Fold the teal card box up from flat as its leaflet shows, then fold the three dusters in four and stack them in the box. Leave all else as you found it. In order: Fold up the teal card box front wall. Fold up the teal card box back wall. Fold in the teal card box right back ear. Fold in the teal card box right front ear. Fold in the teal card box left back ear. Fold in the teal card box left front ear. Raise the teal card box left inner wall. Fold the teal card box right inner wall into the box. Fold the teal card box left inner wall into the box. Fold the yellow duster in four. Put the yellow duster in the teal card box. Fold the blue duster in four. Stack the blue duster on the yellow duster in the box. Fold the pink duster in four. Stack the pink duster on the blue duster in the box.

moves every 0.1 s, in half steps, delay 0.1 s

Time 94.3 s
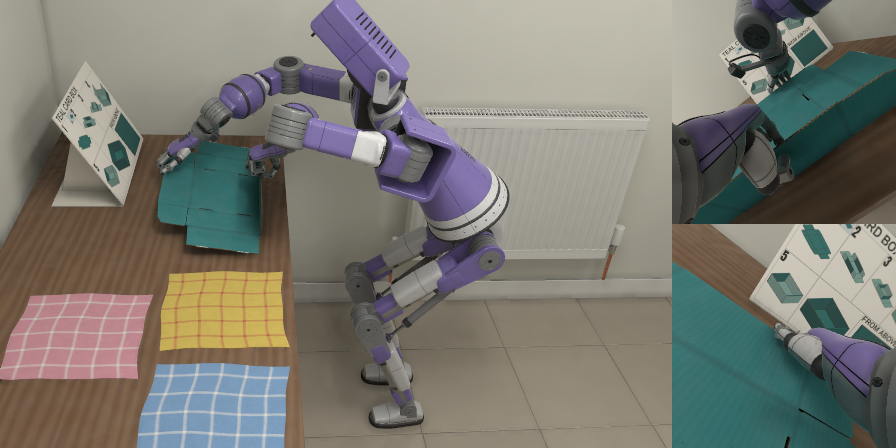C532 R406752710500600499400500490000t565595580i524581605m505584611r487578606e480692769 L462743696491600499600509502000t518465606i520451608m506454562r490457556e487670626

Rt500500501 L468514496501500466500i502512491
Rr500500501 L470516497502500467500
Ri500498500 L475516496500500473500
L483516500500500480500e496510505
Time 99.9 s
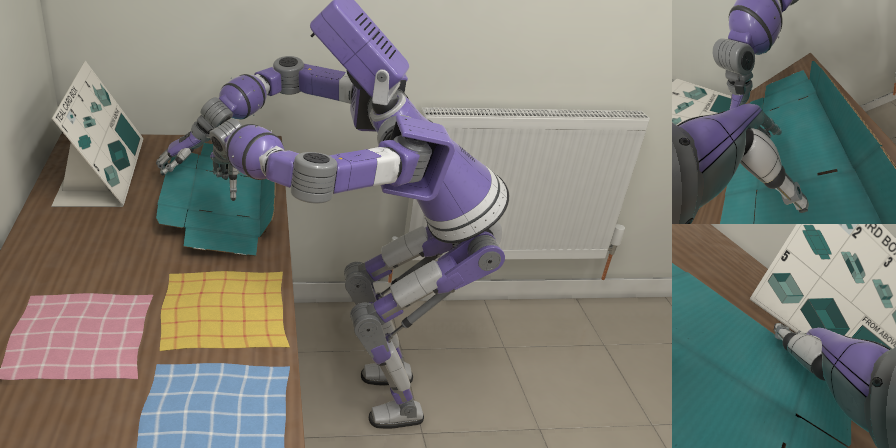C532 R406752709500600500400500490000t564595580i523580604m505584611r487578606e480692769 L446733664500600500527500404070t515512623i515398625m506457574r490460566e503681589

L490570487499526502500e487536510
L493550492500518500500
L497526498
L498510499
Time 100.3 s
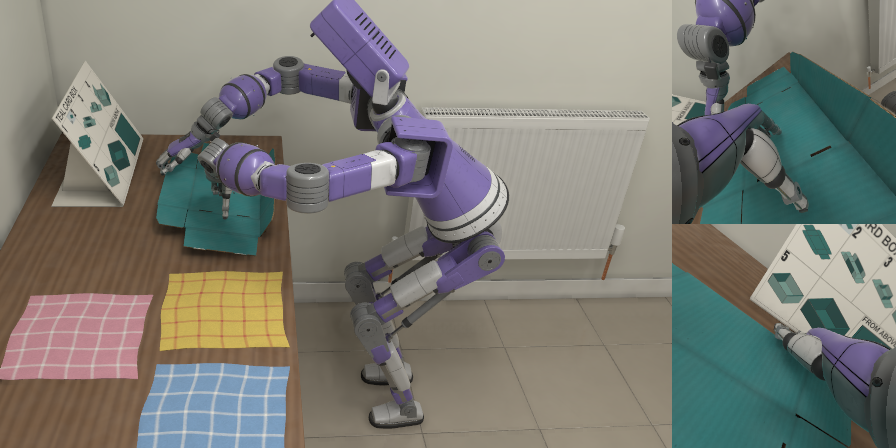C532 R406752710500600500400500490000t564595580i523580604m505584611r487578606e480692769 L444746662500600500510500400070t515512623i515398625m506457574r490460566e500690592

L498500499499500502500
hold
hold
L500506500
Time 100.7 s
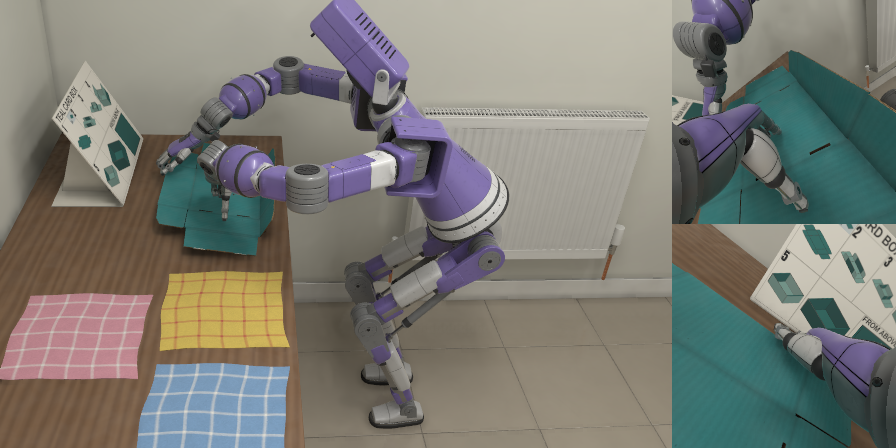C532 R406752710500600500400500490000t564595580i523580604m505584611r487578606e480692769 L444746662500600500510500400070t515512623i515398625m506457574r490460566e500690592

R502500501 L500512500
R503502500 L500514500
Ri500500501 L500512500
R502502501 L500512500
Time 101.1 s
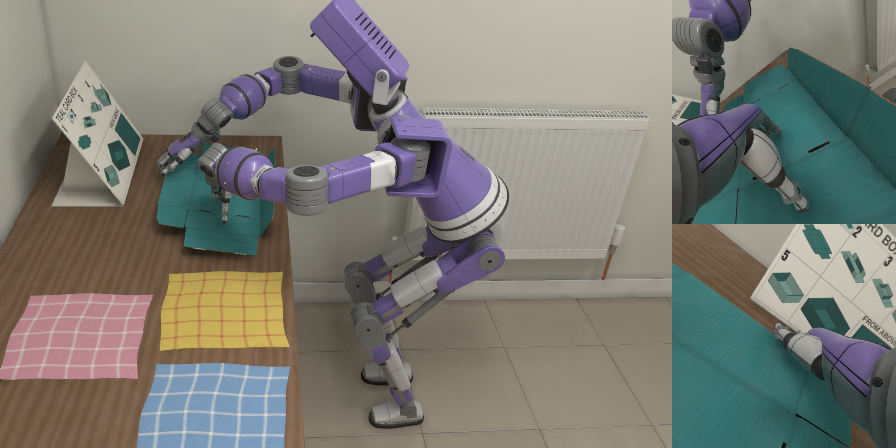C532 R407752710500600500400500490000t564595580i523580604m505584611r487578606e480692769 L444748662500600500510500400070t515512623i515398625m506457574r490460566e500691592

R502500501 L500514500500502500500
R502500501 L500514500
R503500500 L500514500
L500512500i501495498
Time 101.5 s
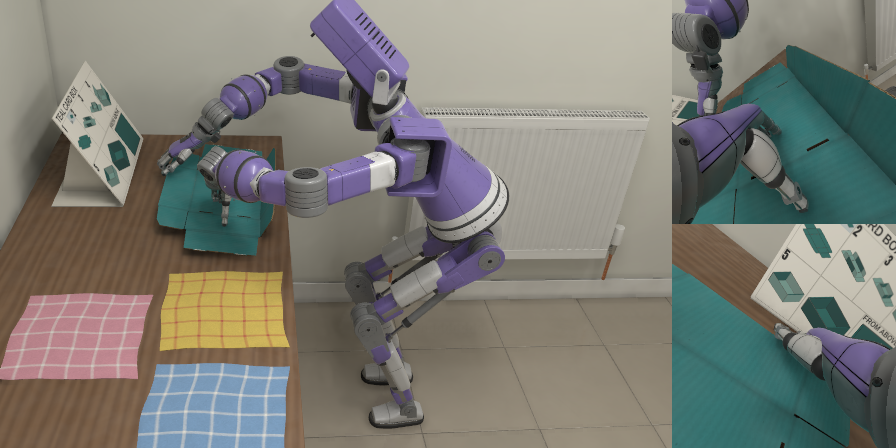C532 R407752710500600500400500490000t564595580i523581606m505584611r487578606e480692770 L444751662500600500509500400070t515512623i515398625m506457574r490460566e500692592

Ri500499499 Li501494498
R498498499
Ri501499499 Li501494498
L500506500
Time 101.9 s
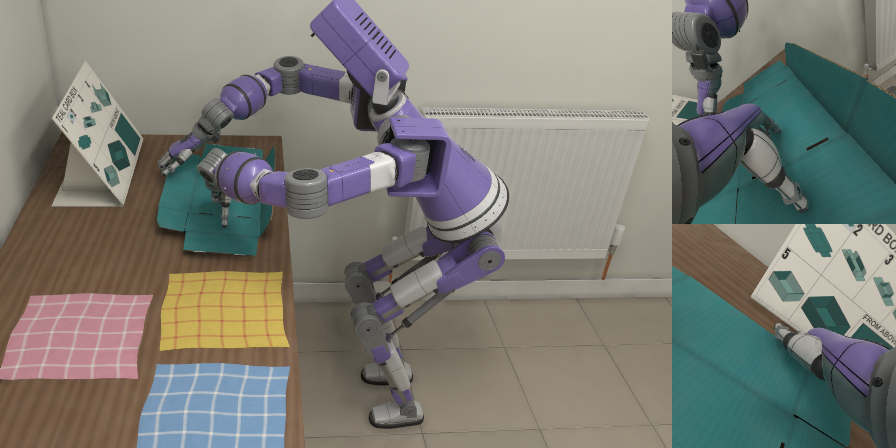C532 R407752710500600500400500490000t564595580i523580605m505584611r487578606e480693770 L444751662500600500509500400071t515512623i515396624m506457574r490460566e500693592

L500514500i501496498
L500520500
L502522501
Ri500500499 L503524500
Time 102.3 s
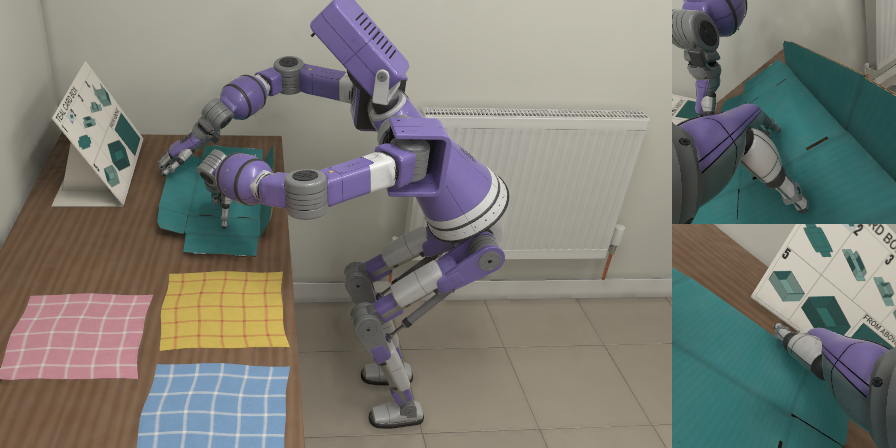C532 R407753710500600500400500490000t564595580i524580605m505584611r487578606e480693769 L444753662499600501509501400073t515513623i515394624m506457574r490460566e500694592

L503522500i500497499
L501522498
hold
Li501499499
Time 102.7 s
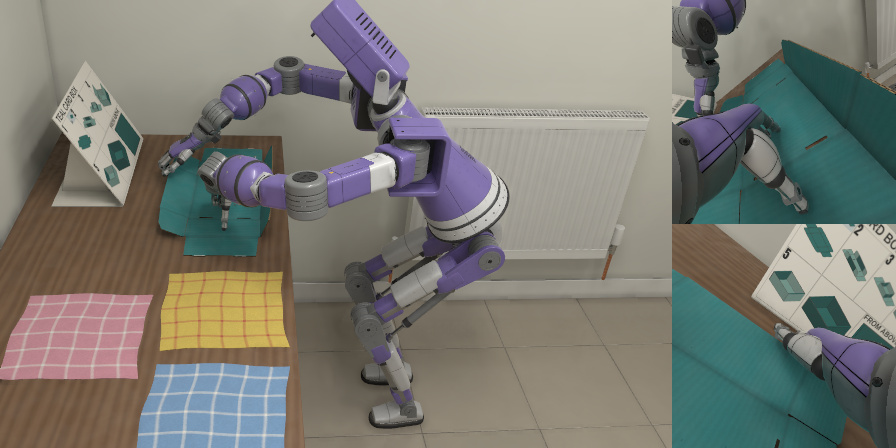C532 R407753710500600500400500490000t564595580i523581605m505584611r487578606e480693769 L444753662499600501509501400074t515513623i515393623m506457574r490460566e500694592

Li501499500
Ri499500499 Lt500498501
Li501500501
Rr501501500 L503524500
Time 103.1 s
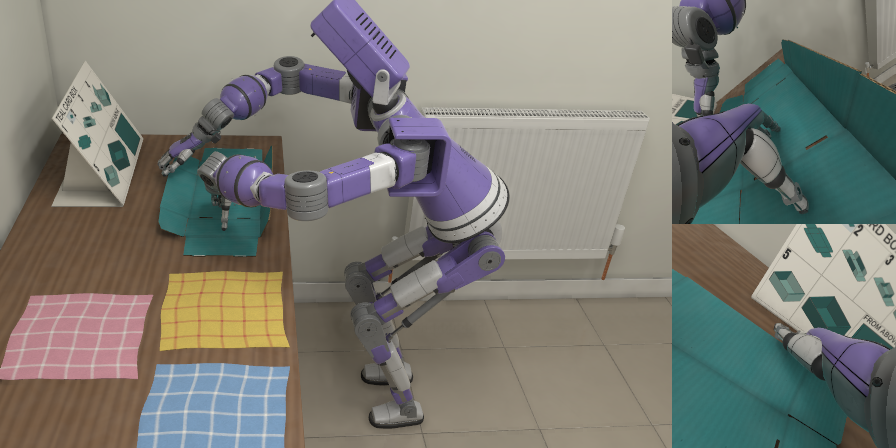C532 R407752710500600500400500490000t564595580i523581605m505584611r487578606e480693769 L444753662499600501509501400074t515513623i515392623m506457574r490460566e499694592

Li500501501
R503494500i500499499
R506488499 Lt500497501
R510480497 Li500502501
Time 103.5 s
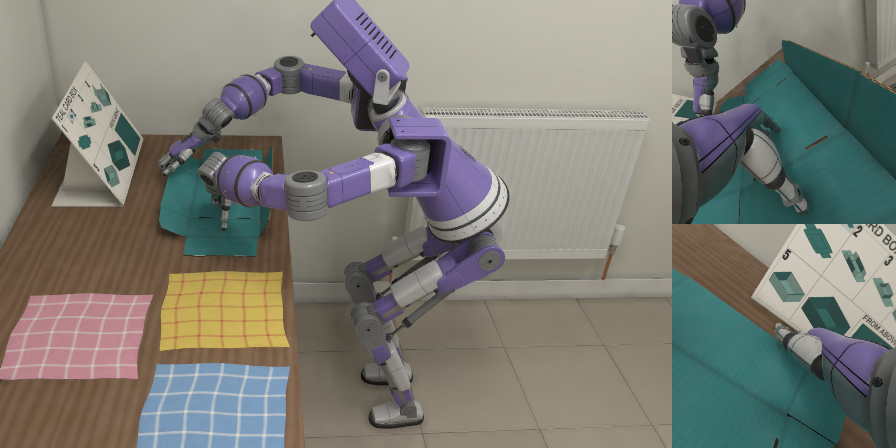C532 R408751710500600500400500490000t564595580i523581605m505584611r487579606e480692770 L444754662499600501509501400074t515514622i515393623m506457574r490460566e499694592

R514476495r499499500 L501524498t500496501
R519476494
R522478494i501498499
R522480494 Lt500495502i501502501
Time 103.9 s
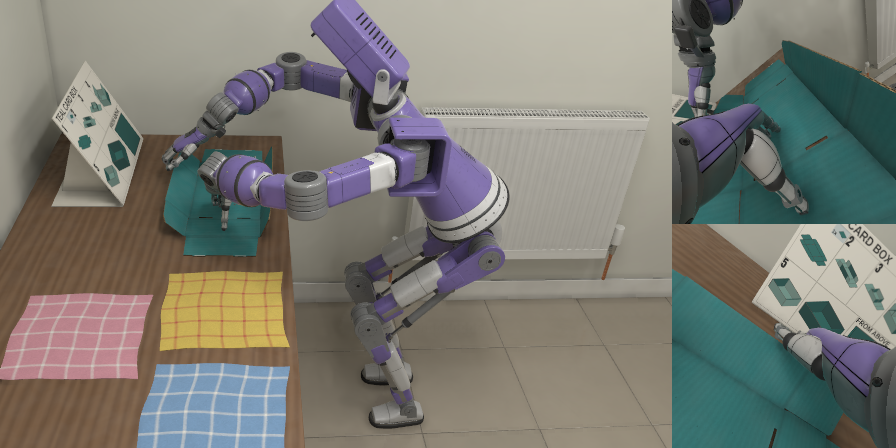C532 R411747709500600500400500490000t564595580i523581605m505584611r486579606e481690771 L444754663499600500509500400074t515514622i515393623m506457574r490460566e499694592

R525482494500500500500 L502524497t500494502i501503501
R526484495
R528488496r501498499 Lt500493502
R528492496
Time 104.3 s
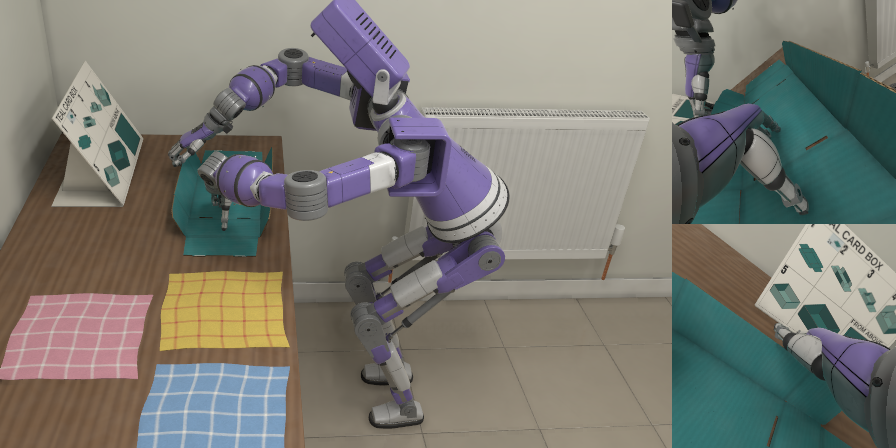C532 R416743708500600499400500491000t564595580i523581605m505584611r486579606e482687774 L444754663499600500509500400074t515514622i515393623m506457574r490460566e499694592

R529494494i500497499
R529496494e508500513 Lt500493502i500504502
R531500496e508502513 Lt500492502i500505502
R532504497r500498499e506502509
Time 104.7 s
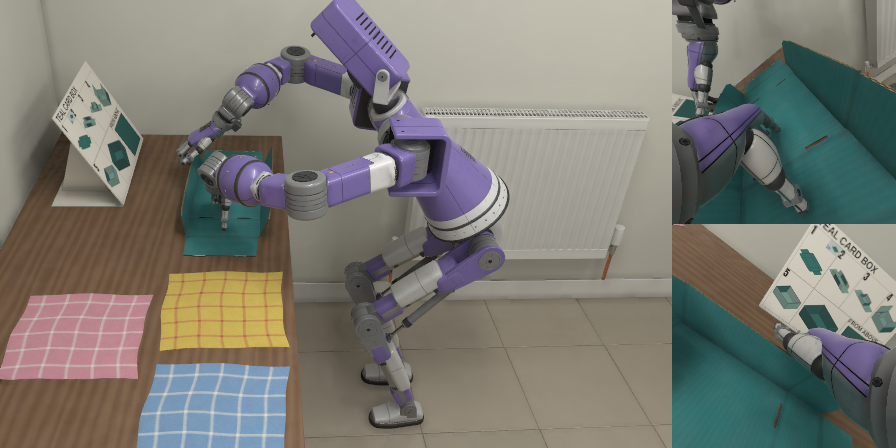C532 R422742708499600499400499491000t564595580i523580604m505584611r487579606e484686776 L444754662499600500509500400074t515514622i515393623m506457574r490460566e499694592

R531506498e506502509
R530510500r500498500 Li501505502
R527512500 Lt501493502
R524512501i500499500 Lt501494501
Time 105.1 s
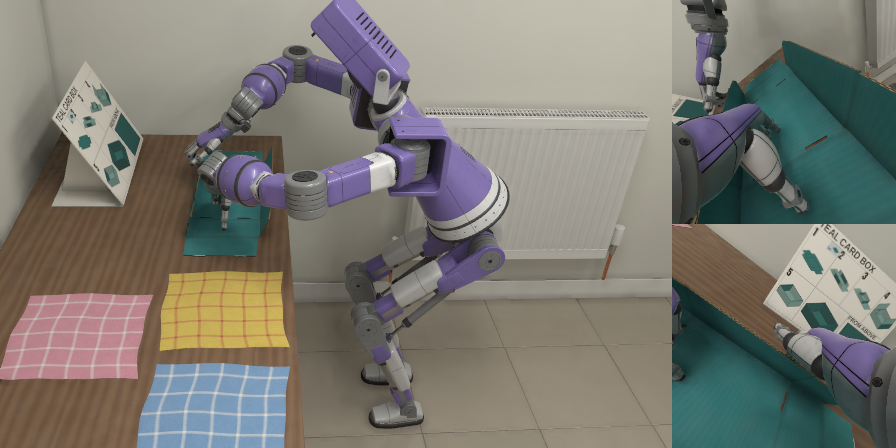C532 R428742707499600499400499490000t564595580i523580604m505584611r487578605e485687778 L444754662499600500509500400074t515514622i515394623m506457574r490460566e499694592

R519512502
L502526497t500494501
Li500506502
hold
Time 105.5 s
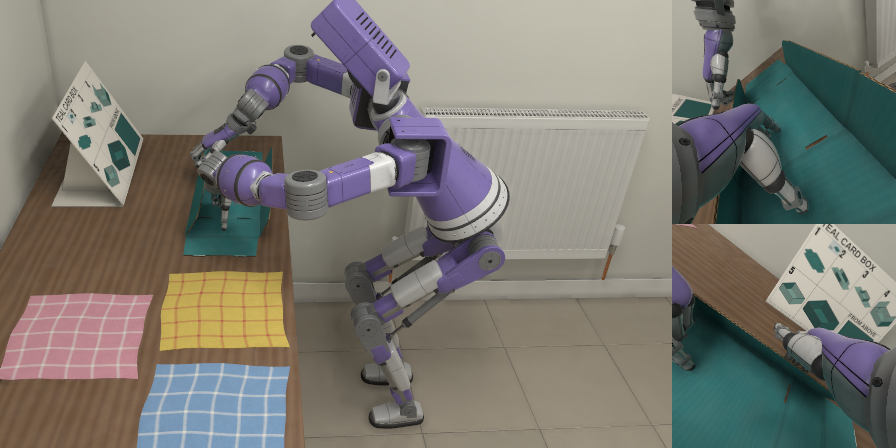C532 R432743708499600499400499490000t564595580i523580604m505584611r487579606e486687780 L444754662499600499509500400074t515514622i515393623m506457574r490460566e499694592

Ri499499500r500497499
Ri499499501 Lt500494501i500507502
R500506500
hold
Li500508503
Ri501500500 Li500509503
